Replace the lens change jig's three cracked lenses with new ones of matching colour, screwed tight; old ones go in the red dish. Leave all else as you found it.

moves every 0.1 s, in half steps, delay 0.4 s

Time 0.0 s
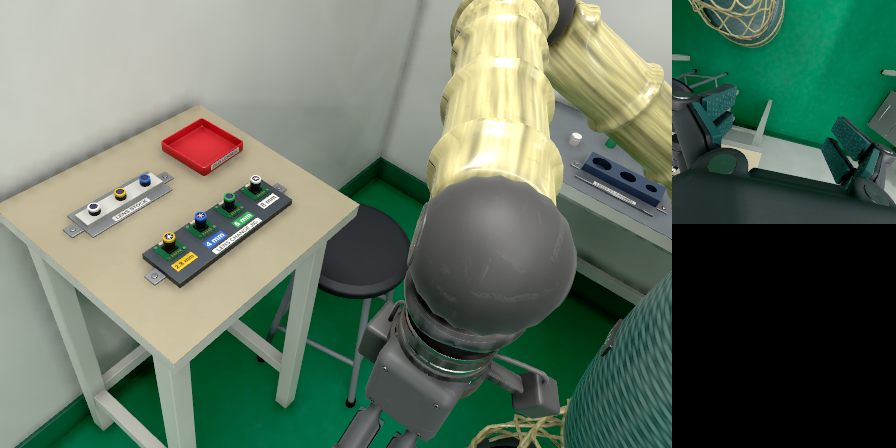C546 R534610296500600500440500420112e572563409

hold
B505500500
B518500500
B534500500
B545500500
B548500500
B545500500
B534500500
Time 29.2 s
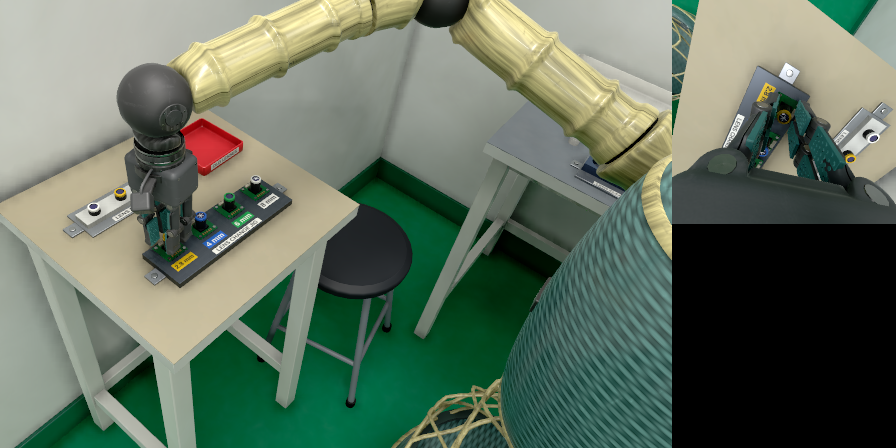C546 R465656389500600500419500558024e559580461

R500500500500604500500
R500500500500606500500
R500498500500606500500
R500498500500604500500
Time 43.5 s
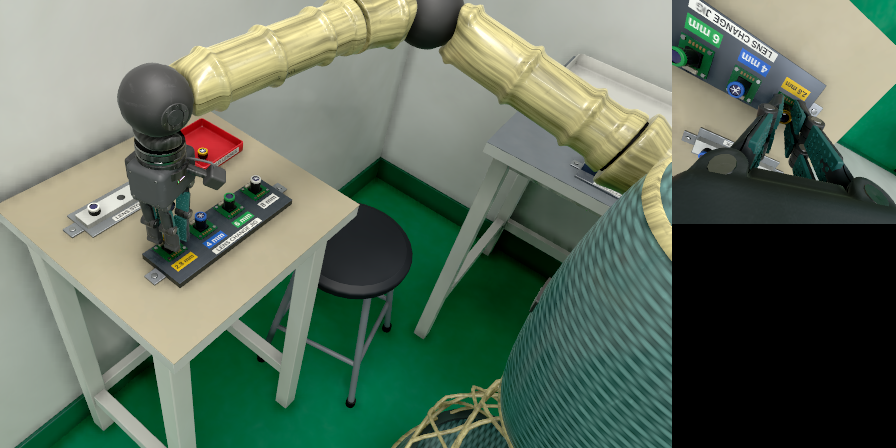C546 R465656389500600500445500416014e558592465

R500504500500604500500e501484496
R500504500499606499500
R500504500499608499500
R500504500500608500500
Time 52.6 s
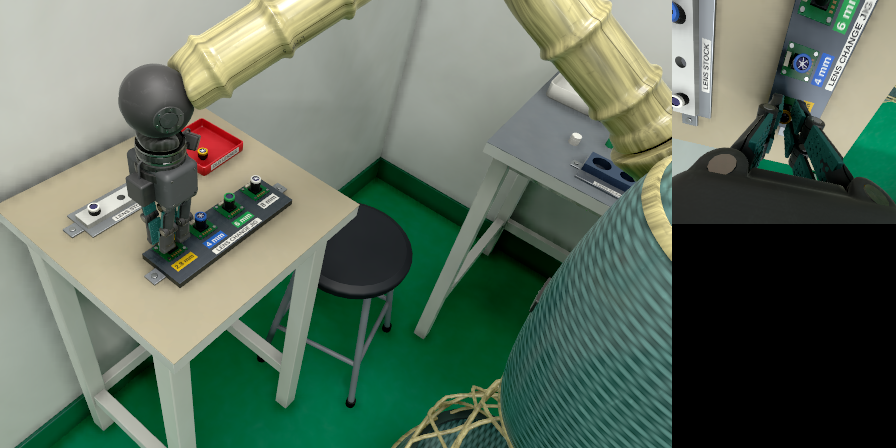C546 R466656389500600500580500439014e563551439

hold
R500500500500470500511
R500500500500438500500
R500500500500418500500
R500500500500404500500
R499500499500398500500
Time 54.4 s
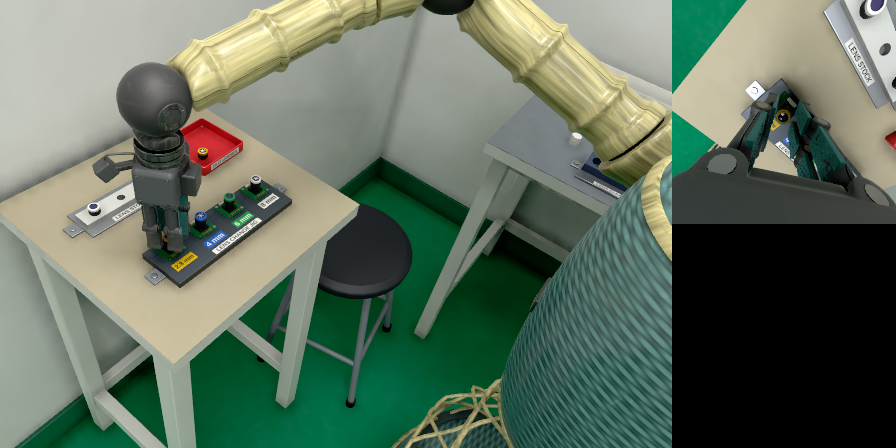C546 R465656389500600500489500599025e560577459

R499500501500398500500
R500500500500398500500
R500500500500396500500
R501500499500396500500
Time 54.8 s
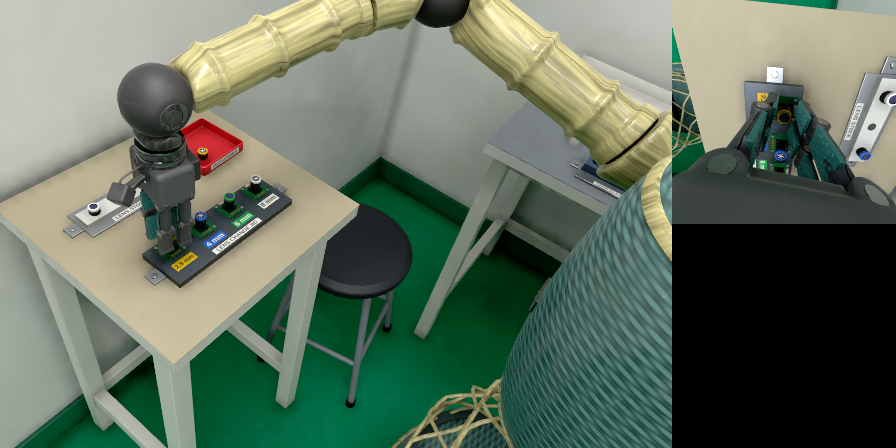C546 R465656389500600500422500562025e559583462

R501500499501398501500
R501500499501396501500
R500500500500396500500
R499500499500396500500
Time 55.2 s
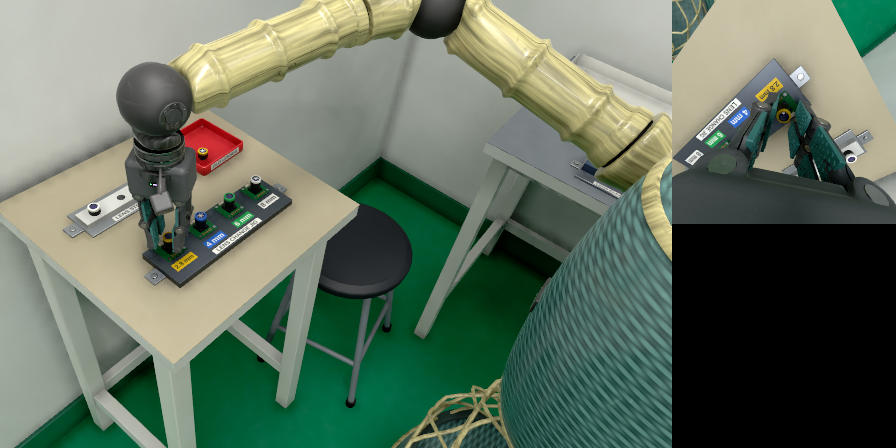C546 R465656389500600500401500490025e558589464

R499500499500400500500
R500502500500412500500
R500500500500434500485
R500500500500488500500
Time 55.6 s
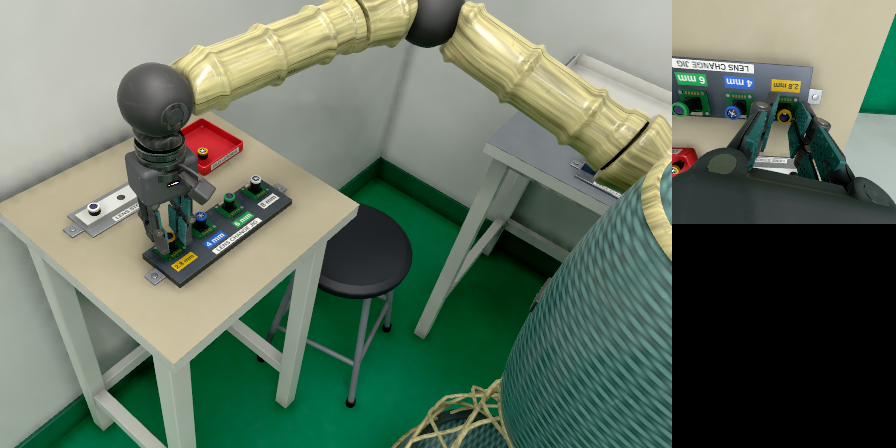C546 R465656389500600500437500422025e558593465

R501500499500542500500
R500500500500578500500
R500500500500596500500
R500500500500602500495
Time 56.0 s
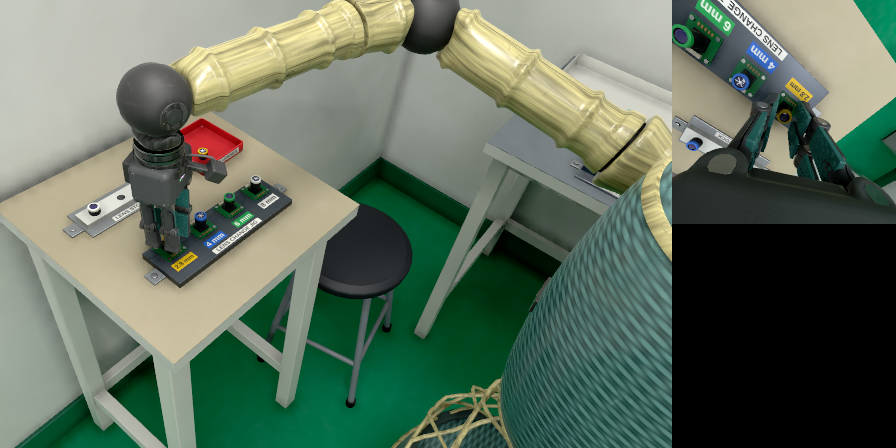C546 R465656389500600500475500403015e558595465

R500500500500604500500
R500500500500604500500e500484494
R500500500501602499500
R500500500499602499500
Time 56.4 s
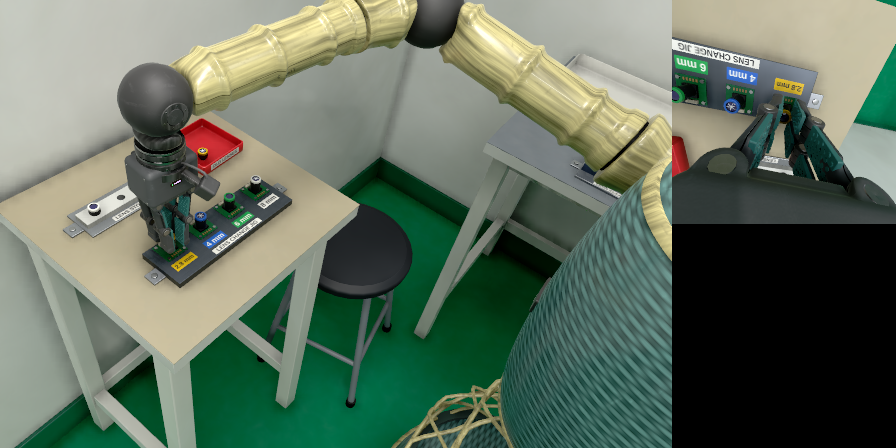C546 R465656389500600500420500440014e558591465

R500500500500604500500
R500500500500602500500
R500500500500602500500
R500500500500604500500
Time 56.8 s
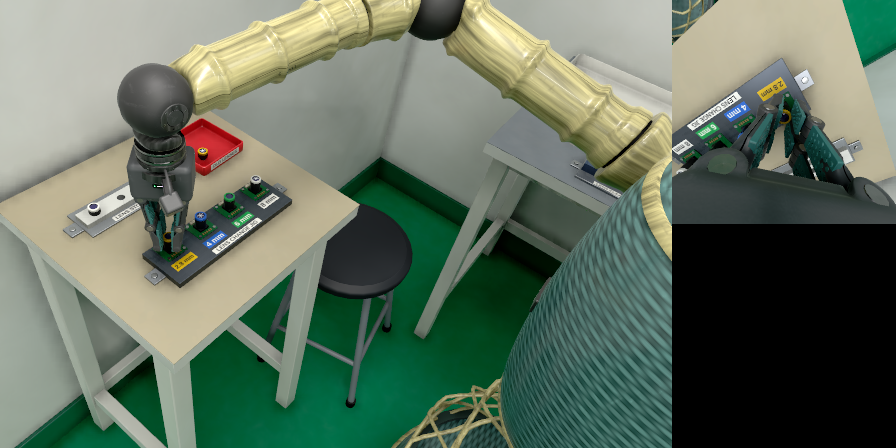C546 R466656389500600500401500513014e559587463

R500500500499604499500
R500500500499604499500
R500500500500604500500
R500500500500602500500
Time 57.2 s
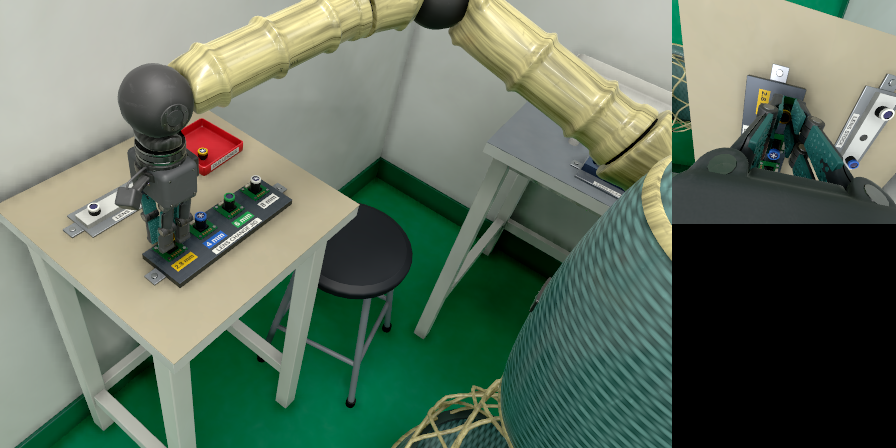C546 R466656389500600500438500579014e559581461

R500500500500604500500
R500500500500604500500
R500500500499604499500
R500500500499604499500
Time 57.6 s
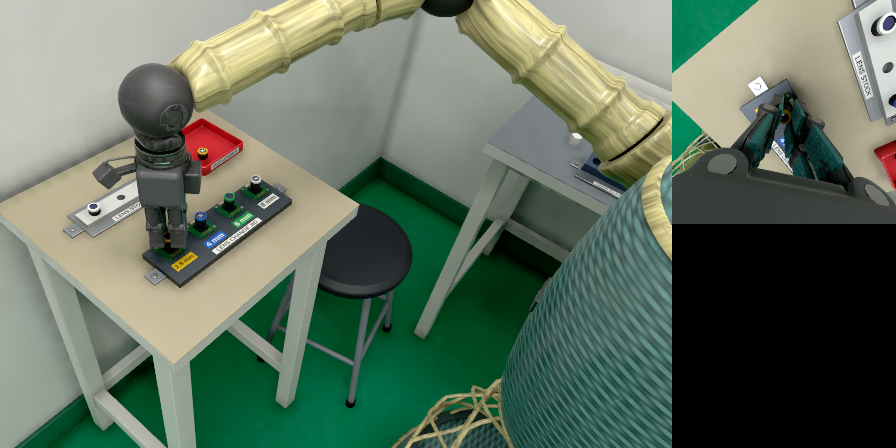C546 R466656389500600500511500599014e560574458

R500500500500602500500
R500500500501602499500
R500500500501602499500
R500500500500604500500
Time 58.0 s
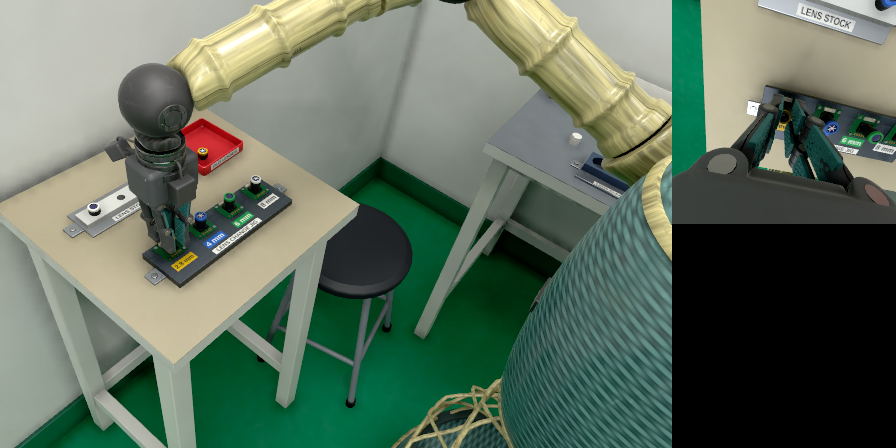C546 R466656389500600499578501563014e561567454

R500500500500602500500
R500500500501588499500
R500502500501568499500
R500502500500540500500
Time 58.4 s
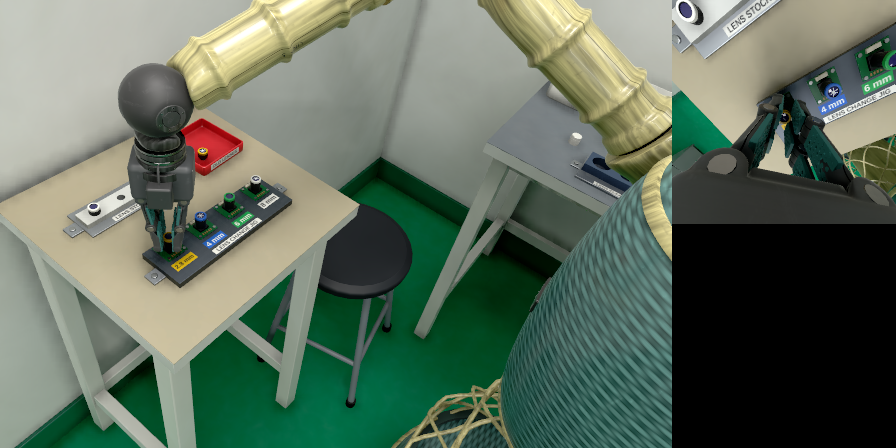C546 R466656389500600500599500490014e562558447

hold
hold
hold
R500500500500472500511
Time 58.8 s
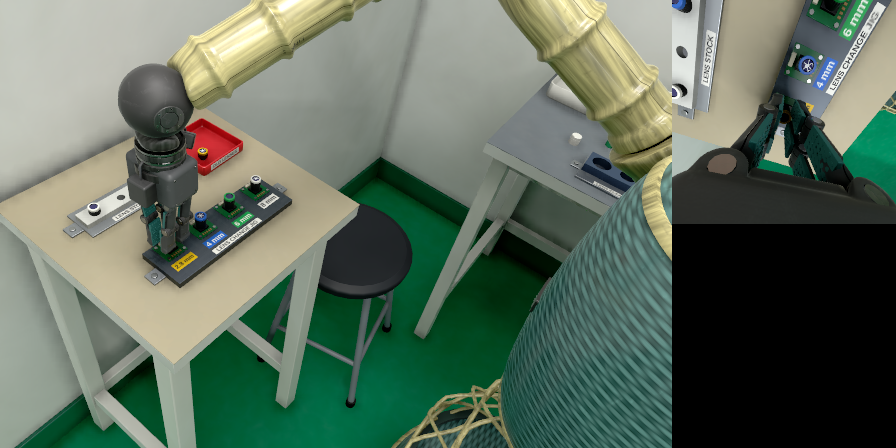C546 R466656389499600500581501442014e563552441

R500500500500440500500
R500500500499416499500
R500500500500404500500
R499500501500398500500
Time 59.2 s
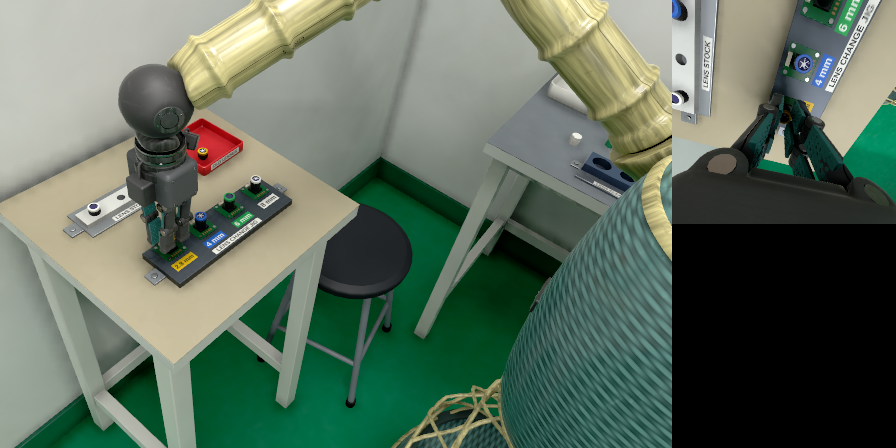C546 R466656389499600500585501448014e563553442

R500500500500398500500
R500500500500396500500
R500500500501396501500
R500500500501396501500
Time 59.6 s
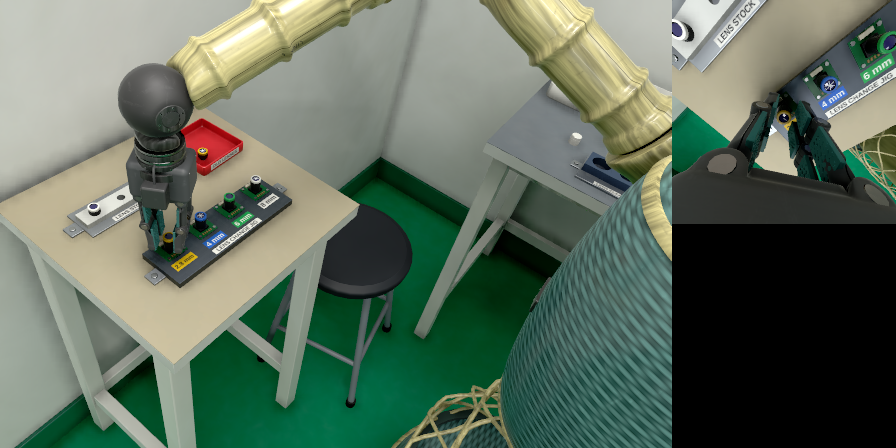C546 R466656389500600500599500514025e562561450

R500500497500398500500
R500500500500398500500
R500500500500398500500
R500500500500398500500
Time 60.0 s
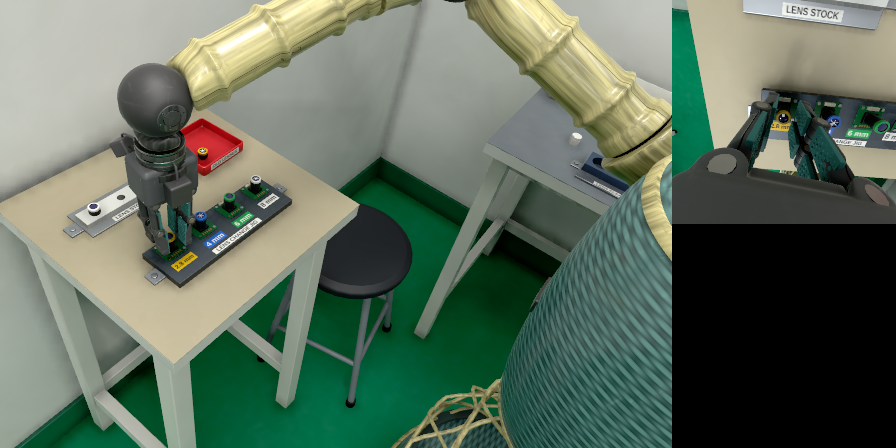C546 R465656389500600500560500580025e561570456

R500500497500396500500
R500500500500396500500
R500500500500398500500
R500500500500398500500
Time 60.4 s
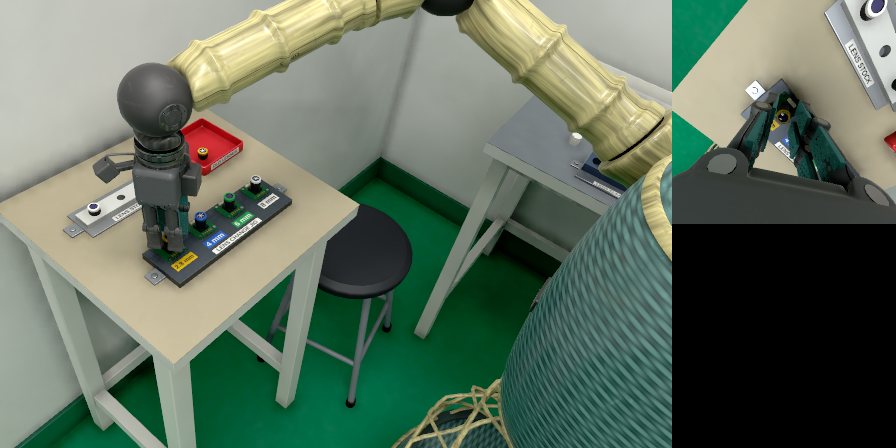C546 R465656389500600500487500599025e560577460

R501502499500396500500
R500500500501396501500
R500500500500396500500
R500498500500398500500
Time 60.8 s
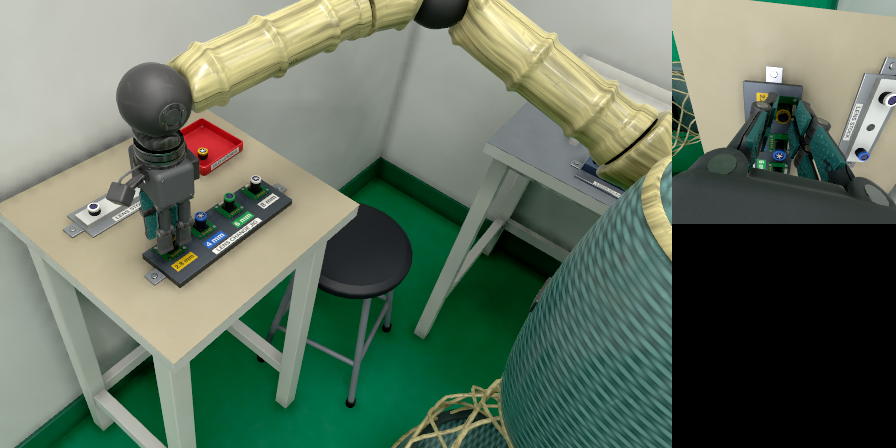C546 R465656389500600500421500561025e559584462

R500500500500398500500
R501500499500396500500
R501500499500396500500
R500500497500396500500
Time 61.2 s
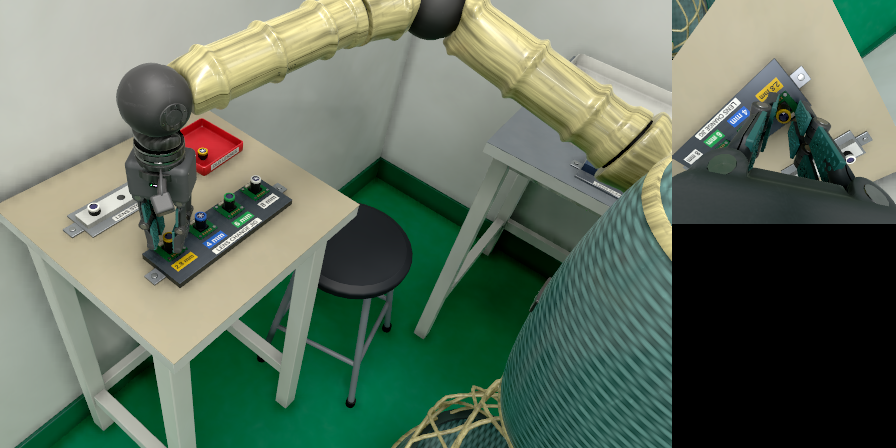C546 R465656389500600500401500488025e558589464

R500500500501400501500
R500500500500412500500
R500500500500434500485
R500500500500488500500
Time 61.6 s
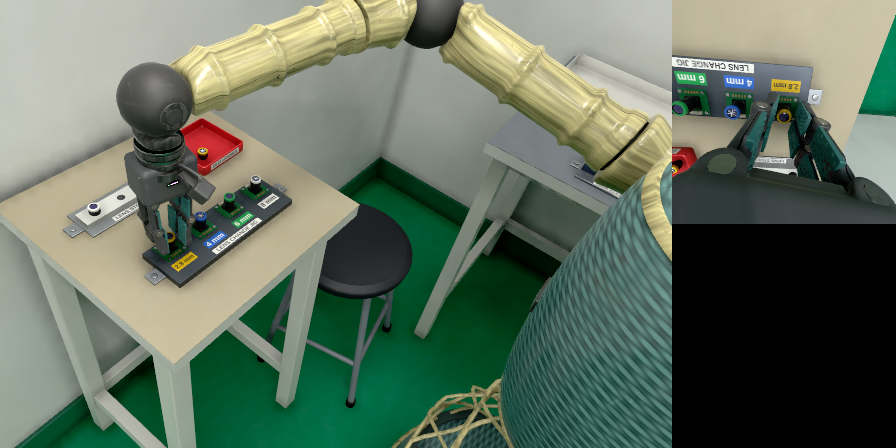C546 R465656389500600500438500421025e558594465

R500500500500542500500
R500500500500578500500
R500500500500598500500
R500500500500604500495
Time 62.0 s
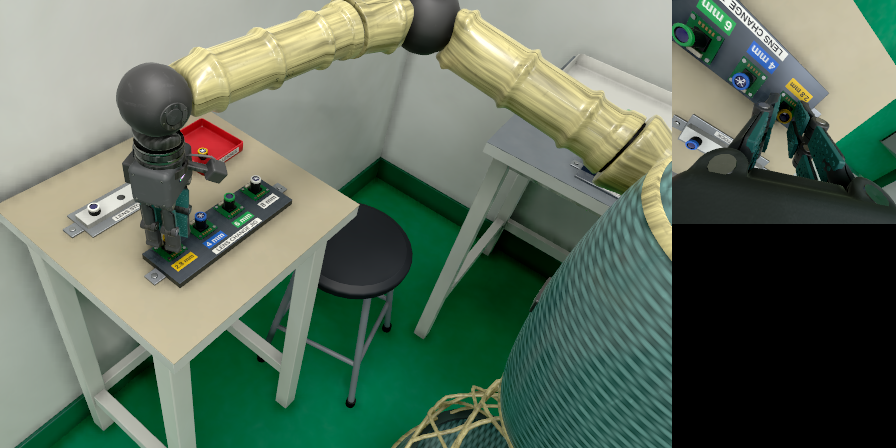C546 R465656389500600500476500403014e558596465

R500500500500604500500e501484496
R500500500500602500500
R500500500500604500500
R500500500500604500500
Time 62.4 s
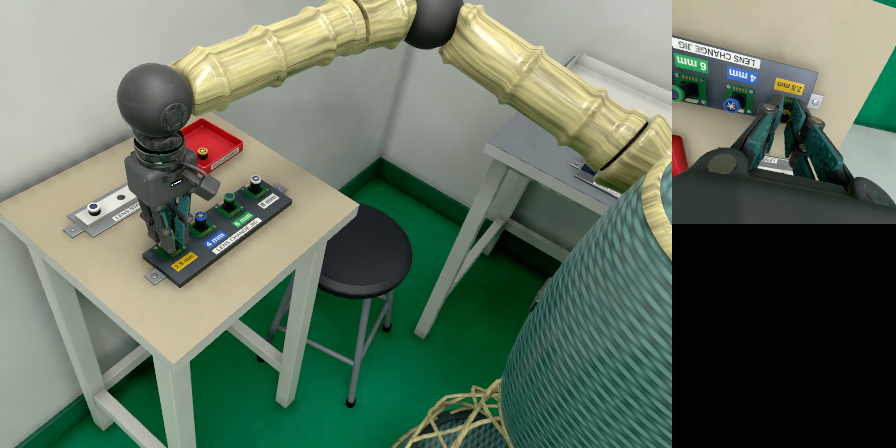C546 R465656389500600500421500439014e558592465

R500500500500604500500
R500500500499602499500
R500500500499602499500
R500500500500602500500
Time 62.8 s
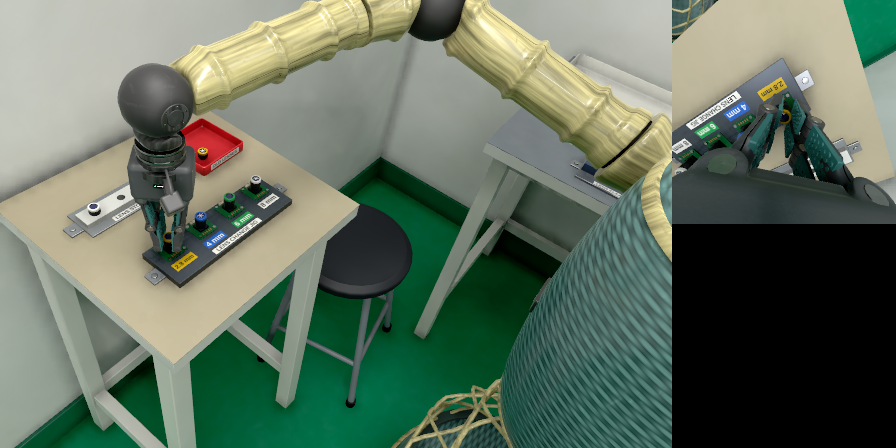C546 R466656389500600500401500512014e559587463

R500500500500604500500
R500500500500604500500
R500500500500602500500
R500500500499602499500
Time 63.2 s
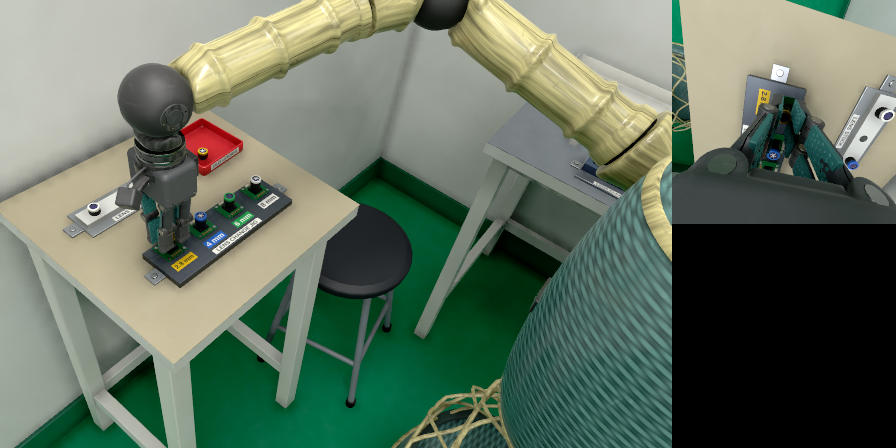C546 R466656389500600500437500578014e559581461

R500500500499602499500
R500500500500604500500
R500500500501604499500
R500500500501604499500
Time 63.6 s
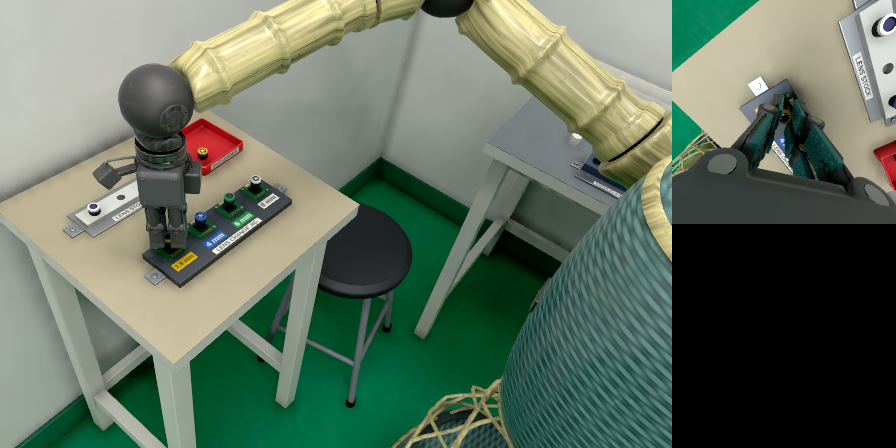C546 R466656389500600500519500598014e560575458

R500500500500602500500
R500500500500602500500
R500500500501604499500
R500500500501602499500
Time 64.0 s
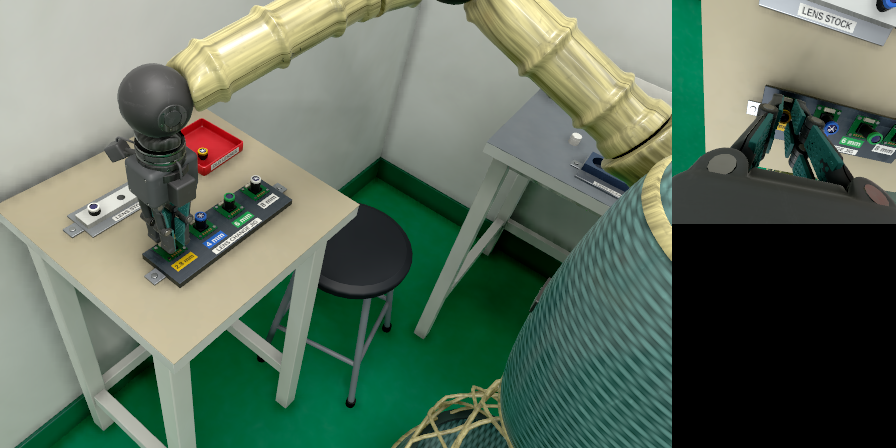C546 R466656389500600500577500563014e561567454

R500500500500600500500
R500500500500588500500
R500500500499570499500
R500500500500540500500
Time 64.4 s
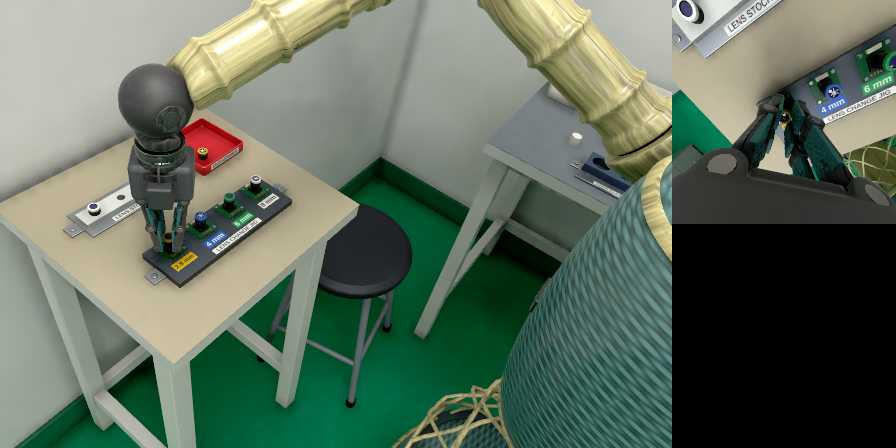C546 R466656389500600500600500492014e562559447

R500500500501514499500
hold
hold
R500500500500472500511
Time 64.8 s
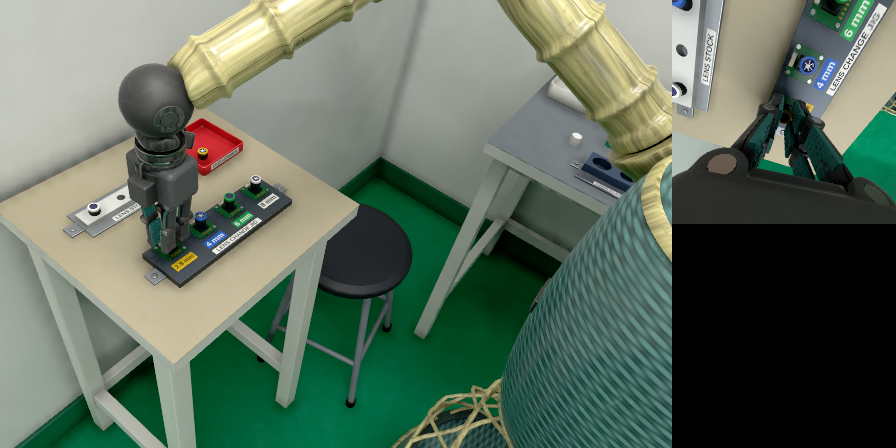C546 R466656389500600500583500444014e563553442

R500500500500440500500
R500500500500418500500
R500500500500404500500
R500500500500398500500
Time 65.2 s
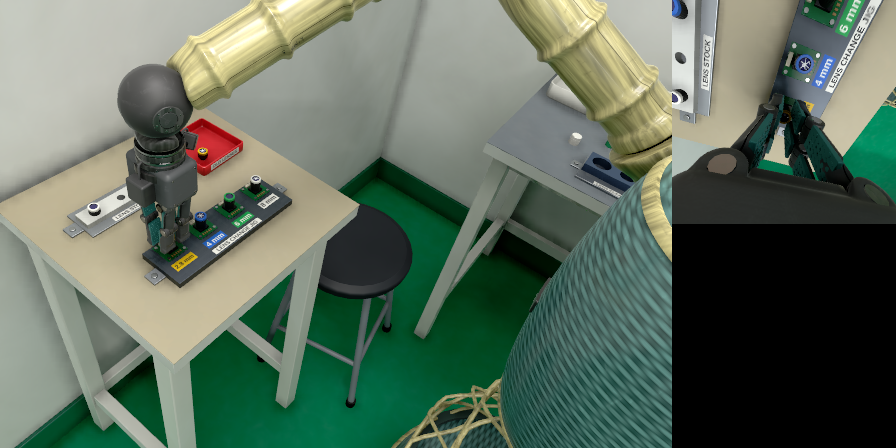C546 R466656389500600500586500449018e563554443

R500500500500396500500
R500500500500398500500
R500500500500398500500
R501502499500396500500
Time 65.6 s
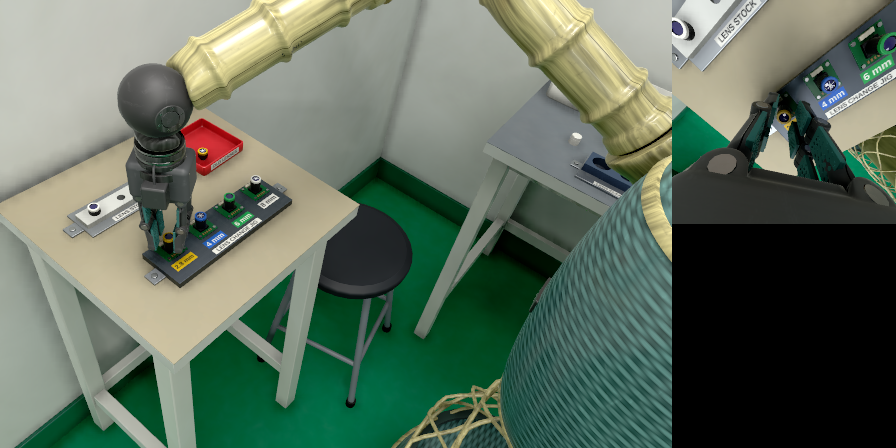C546 R466656389500600500599500516025e562562450

R500500500500398500500
R500500500500398500500
R500500500500396500500
R499500499500398500500
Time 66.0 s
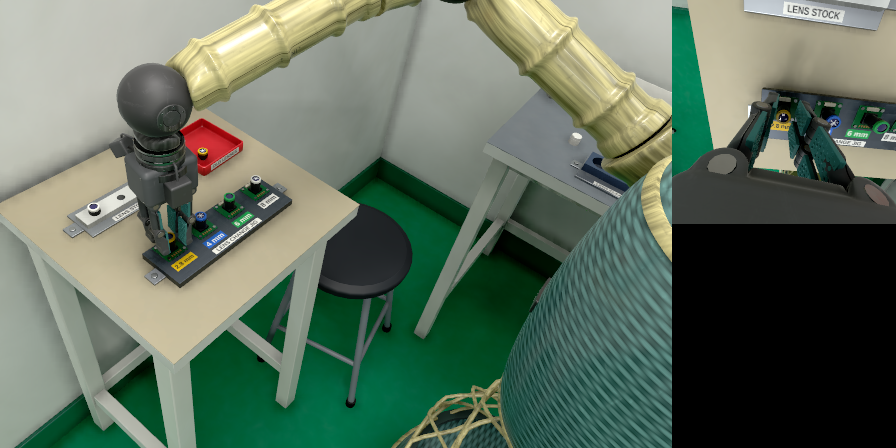C546 R466657389500600500559500581025e561570456

R500500497500398500500
R501500499499396501500
R501500501500396500500
R500500500500396500500
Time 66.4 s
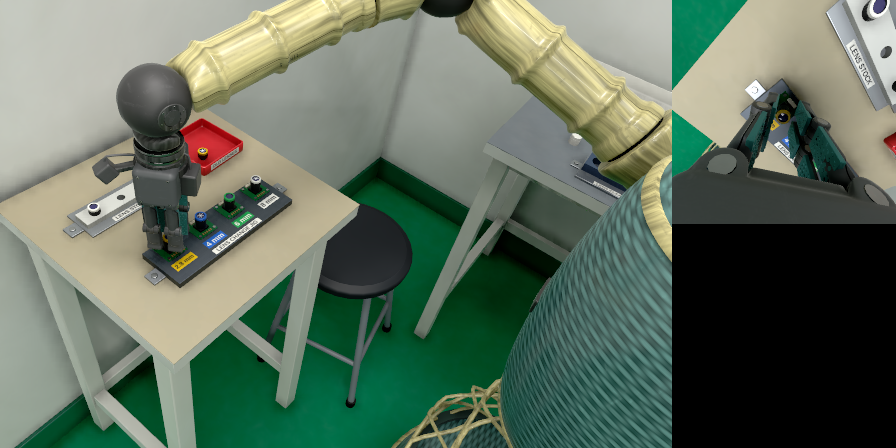C546 R465656389501600500486500599025e560578460

R499500499500398500500
R500500500499396501500
R501500501500396500500
R500500500501396501500
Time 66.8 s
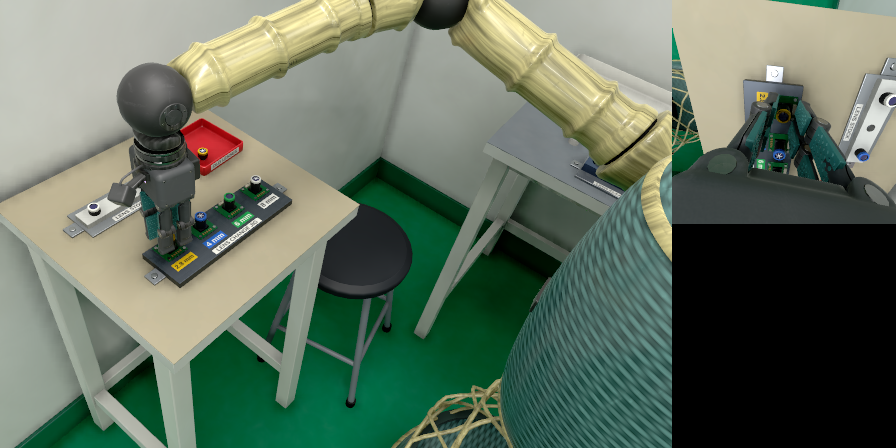C546 R465656389500600500415500553025e559584462

R500500497500398500500
R501500499500398500500
R500500500500396500500
R499500499500398500500
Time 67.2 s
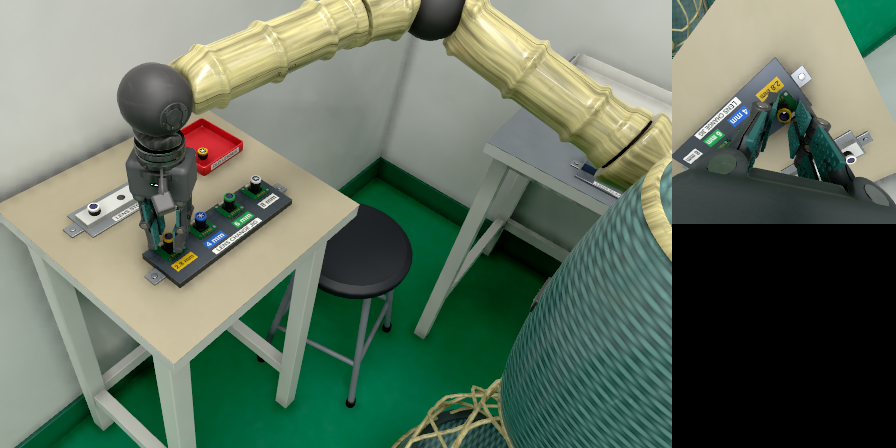C546 R465656389500600500401500487025e558590464

R500500500501400501500
R500500500501412501500
R501500499500434500483
R501500499500488500500
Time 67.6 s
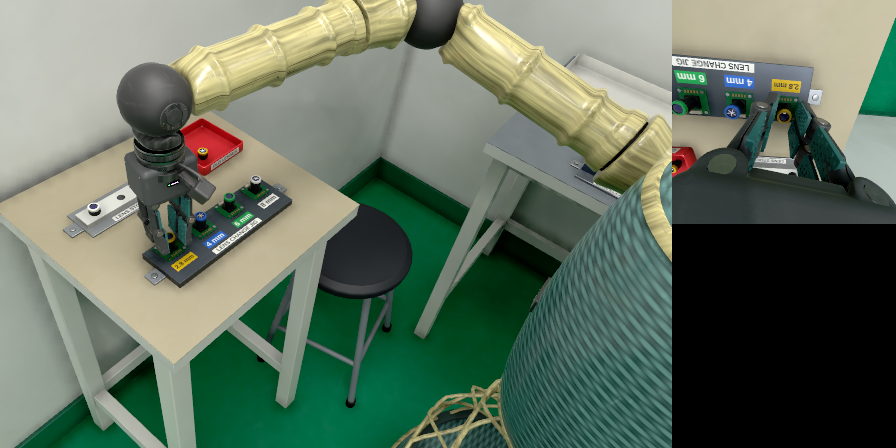C546 R465656389500600500438500422025e558594465

R500500500500542500500
R500500500500578500500
R500500500500596500500e501490499
R500500500500604500500
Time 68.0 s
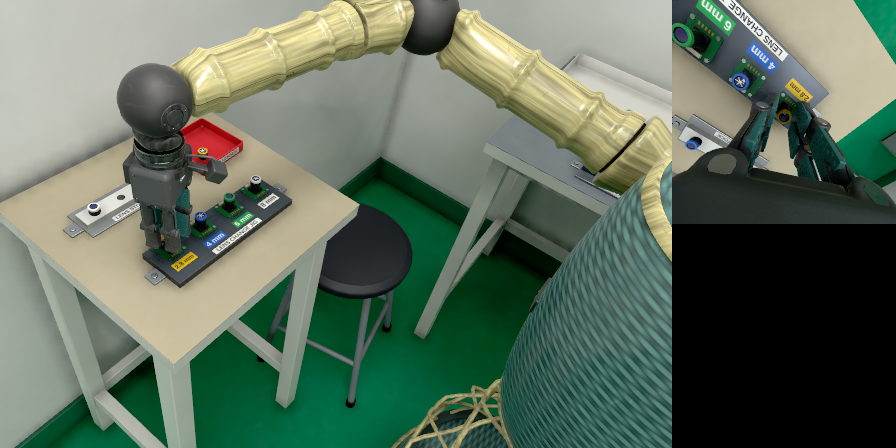C546 R465657389500600500476500403014e558596465

R500500500500602500500
R500500500500602500500
R500500500500604500500
R500500500500604500500
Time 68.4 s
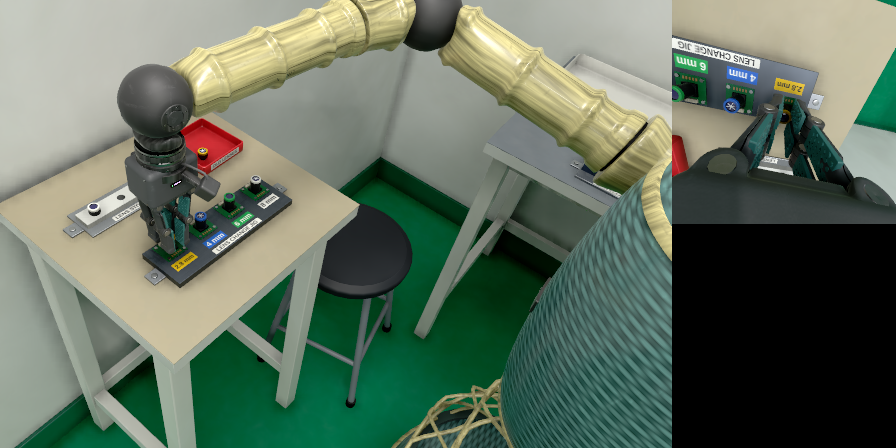C546 R465657389500600500421500439013e558593465

R500500500500604500500
R500500500500604500500
R500500500500604500500
R500500500500602500500
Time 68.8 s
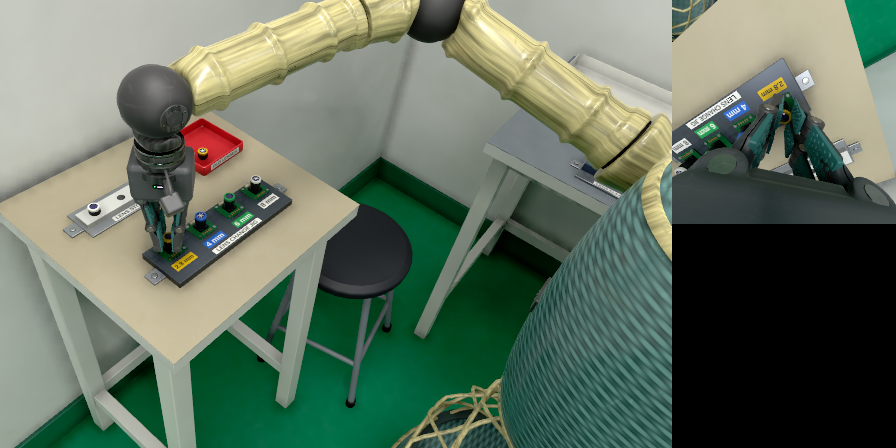C546 R465657389500600500401500511013e558588463

R500500500500602500500
R500500500500604500500
R500500500500604500500
R500500500500604500500
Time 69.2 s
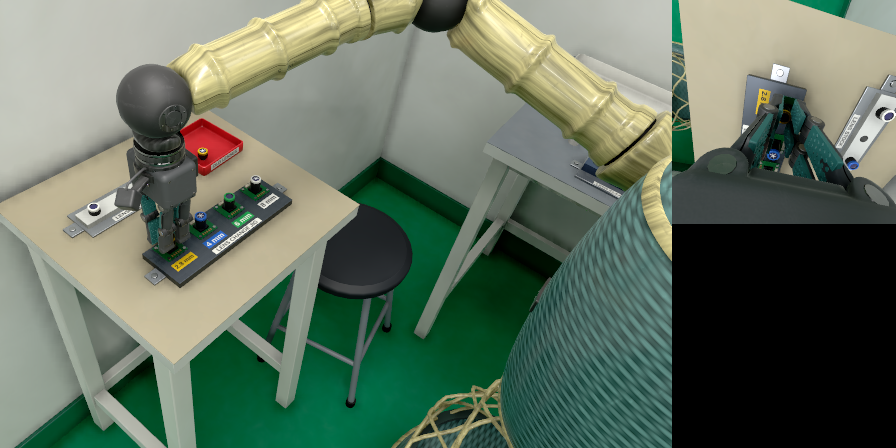C546 R466657389500600500437500578013e559582461

R500500500500602500500
R500500500500602500500
R500500500500604500500
R500500500500604500500
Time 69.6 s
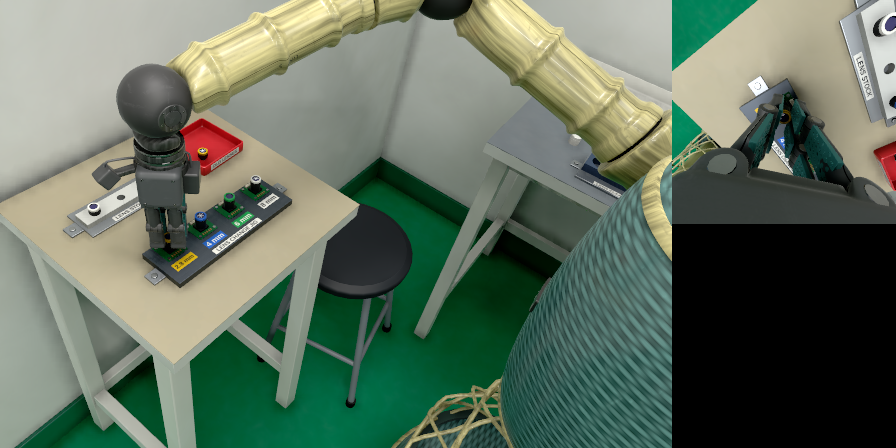C546 R466657389500600500510500599013e560576459

R500500500500602500500
R500500500500586500500
R500500500500570500500
R500500500500562500500
